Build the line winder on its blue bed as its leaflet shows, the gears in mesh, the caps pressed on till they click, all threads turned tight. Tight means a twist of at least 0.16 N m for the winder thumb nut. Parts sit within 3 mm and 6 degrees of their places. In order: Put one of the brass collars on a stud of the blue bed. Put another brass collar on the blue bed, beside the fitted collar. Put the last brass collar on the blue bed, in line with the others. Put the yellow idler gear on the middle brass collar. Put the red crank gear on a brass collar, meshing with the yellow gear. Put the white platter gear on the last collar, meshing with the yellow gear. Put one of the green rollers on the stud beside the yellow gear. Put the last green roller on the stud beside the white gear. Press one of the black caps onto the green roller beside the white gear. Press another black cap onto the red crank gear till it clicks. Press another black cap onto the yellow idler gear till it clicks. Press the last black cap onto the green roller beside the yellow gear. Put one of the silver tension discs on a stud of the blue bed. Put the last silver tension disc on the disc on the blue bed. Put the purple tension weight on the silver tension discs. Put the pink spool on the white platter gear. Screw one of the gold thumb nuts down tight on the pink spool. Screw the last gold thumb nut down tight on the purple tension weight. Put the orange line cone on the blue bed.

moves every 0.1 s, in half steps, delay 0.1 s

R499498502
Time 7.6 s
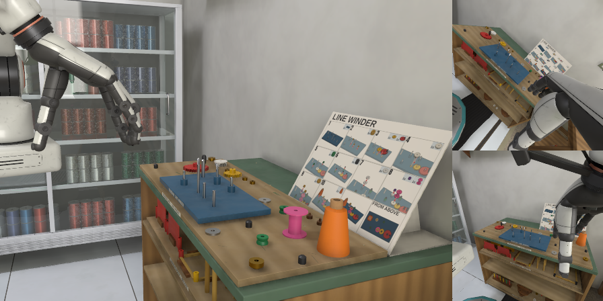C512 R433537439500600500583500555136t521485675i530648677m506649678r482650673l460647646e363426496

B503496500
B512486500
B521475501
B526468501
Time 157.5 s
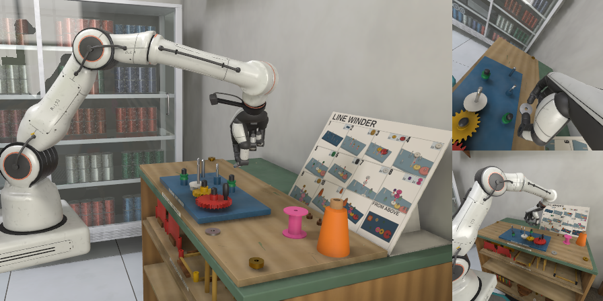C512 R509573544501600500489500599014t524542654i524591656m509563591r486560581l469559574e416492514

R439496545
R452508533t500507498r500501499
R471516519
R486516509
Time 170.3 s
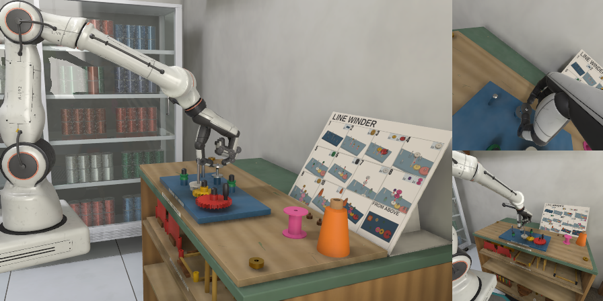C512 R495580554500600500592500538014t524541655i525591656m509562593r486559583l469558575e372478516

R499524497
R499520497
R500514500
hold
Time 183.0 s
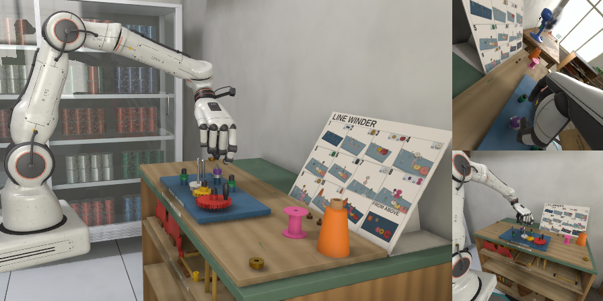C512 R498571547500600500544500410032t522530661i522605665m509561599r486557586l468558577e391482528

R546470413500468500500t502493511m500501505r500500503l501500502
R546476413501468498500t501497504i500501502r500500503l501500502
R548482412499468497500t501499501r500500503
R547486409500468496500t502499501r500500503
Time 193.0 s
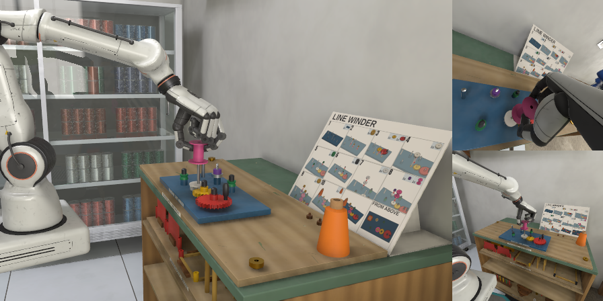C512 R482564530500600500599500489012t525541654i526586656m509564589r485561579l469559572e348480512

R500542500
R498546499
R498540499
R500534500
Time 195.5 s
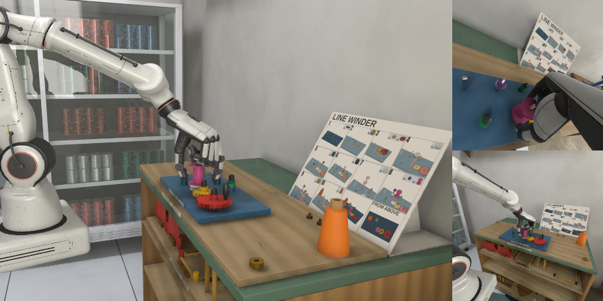C512 R482578530500600500599500489044t522522676i521613678m509562605r486556592l470554582e352479512

R498498499l500501502
R498486499
R501474498r499500501
R503462493500498500500
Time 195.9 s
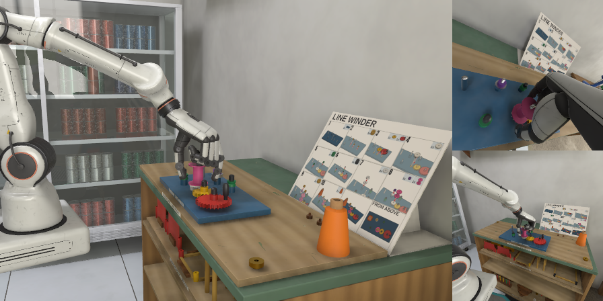C512 R482576530500600500599500489046t521520677i521613678m509562606r486557593l470555585e351480512

R507456483500496500500
R511458466500490500500
R516466450500484500500
R518476445500482500500
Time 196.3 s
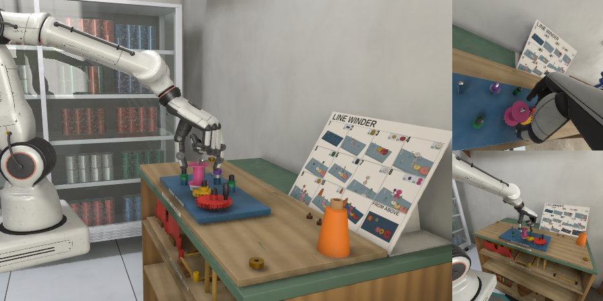C512 R483568525500600500600500495046t521520677i521613678m509562606r486557594l470555585e350480514

R517488451500486500500
R513500462500490500500
R506508474500492500500
R503506488
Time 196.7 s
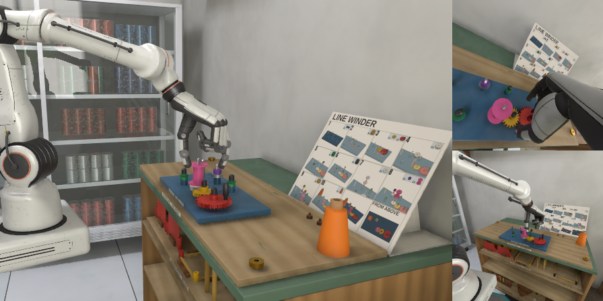C512 R487566515500600500600500505046t521520677i521613678m509562606r486557594l470555585e354479516

hold
hold
Ri500501500
Rt500496501i501506501m499500506
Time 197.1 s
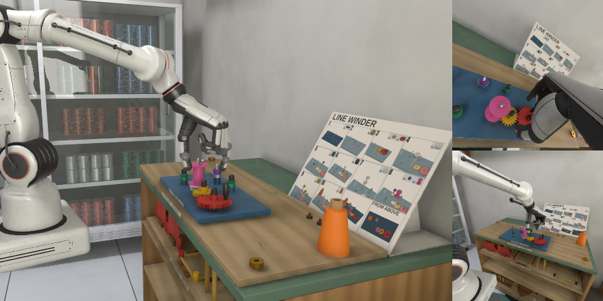C512 R487566515500600500600500506046t521520677i521613678m509562606r486557594l470555585e354479516

Rt500485502i505514502m498502528
Rt500474500i508526500m498531557
Rt501476498i508523498m500577560
Rt501481497i508519497m502572537
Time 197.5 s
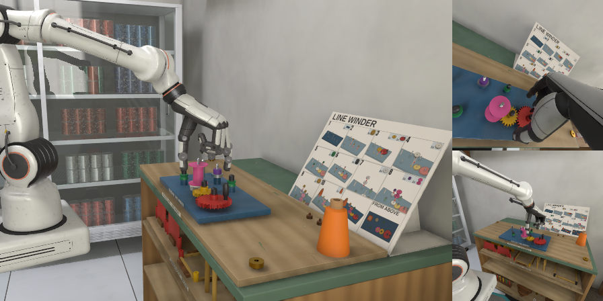C512 R487566515500600500600500506088t521499678i528636680m507580656r486557594l470555585e354479516

Rm502541509
Rt500495499i502504499m501520500
hold
R501496498t500502501i500497501m500495500
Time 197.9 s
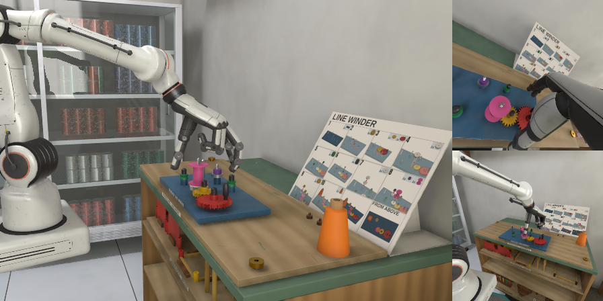C512 R487566515500600500600500506136t521484675i534648677m509645678r486557594l470555585e354479516

R501486492500498500500t500508502i500492501
R505478483500494500500t500513501i500489500m500489499
R511476466500490500500t500513501m500490500
R517480447500484500500i500497498m500488500
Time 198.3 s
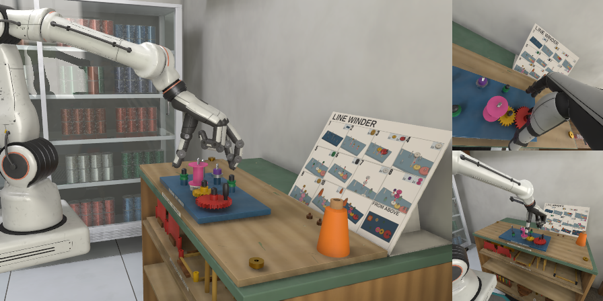C512 R488563512500600500600500509120t521494677i533635680m509635678r486557594l470555585e355479517

R523486425500478500500i500494499m500488500
R529494412500472500500t499503498i500489500m500488500
R532502405502470501500t500508499i500489500m500488500
R532508405500472500500t500510500i500488500m500488500
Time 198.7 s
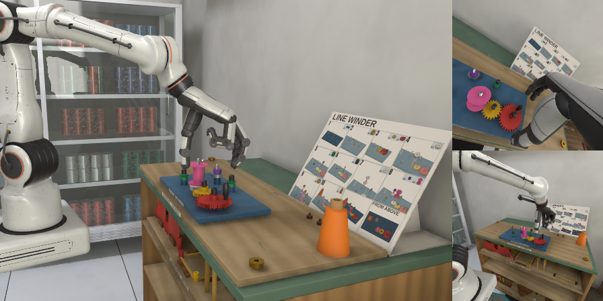C512 R493561498500600500597500524101t521501677i533628678m509621678r486557594l470555585e365478516

R530512402500472500500t500511500i500489500m500488500
R530516404500470500500t500511500i500488500m500488500
R530520404500470500500t500510500i500488500m500488500
R530522404498472499500t500511500i500488500m500495500
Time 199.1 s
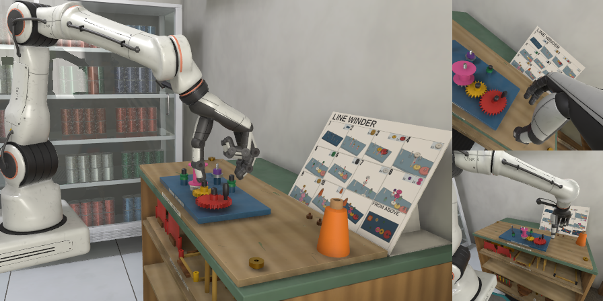C512 R500564474500600501588499548068t521517677i533611678m509602678r486557594l470555585e388481502

R530522404498472499500t500511500i500488500m500496500
R532526405497472501500t500511500i500495500
R530530409499472502500t500511500i500496500
R530534409500472500500t500502499i500497499m500498499r500500499l500500499
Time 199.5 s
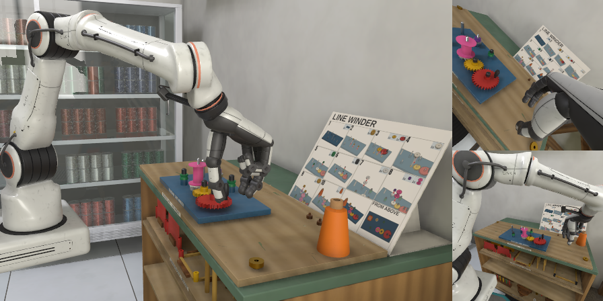C512 R506568456500600500577500564047t521529677i533598678m509597678r486557594l470555585e401488490

R527538412498474499500t500501500i500498500m500499500r500501500l501500500
R525540422498476499500
R522540435498478499500t500505500i500499500m500499500r500500499l500500499
R516538450499484502500t500502500i501500500m500501500r500499500l499500500
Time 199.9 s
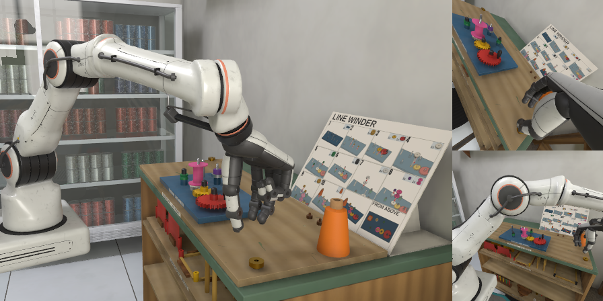C512 R513577435500600501560499580041t521533677i533596678m509596678r486557594l470555585e420510470

R510534470497492501500t500502500i500499500m500500499r501500500l501500500
R504528484498496499500t500501500i500501500m500501500r500500501l501500501
R501514496
hold
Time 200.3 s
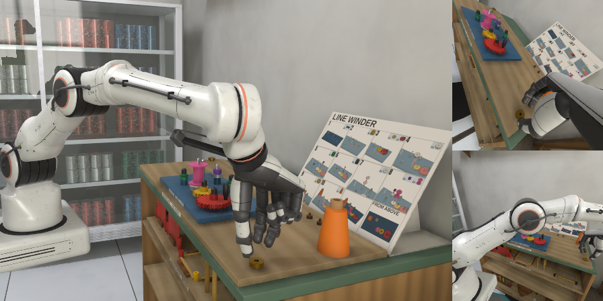C512 R515584429500600501555499584038t522536677i534596678m509596677r486557594l470555585e424518466

hold
hold
hold
hold
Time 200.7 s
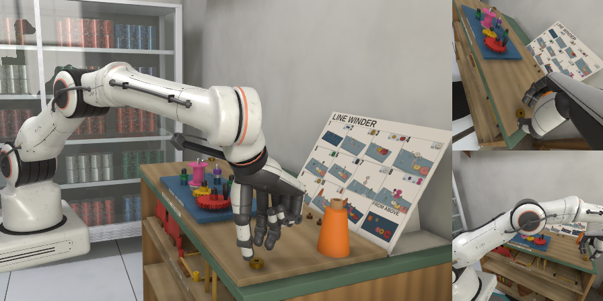C512 R515585429500600500555500583038t522536677i534597678m509596678r486557594l470555585e423518466

R497496503
hold
hold
hold
R500508500
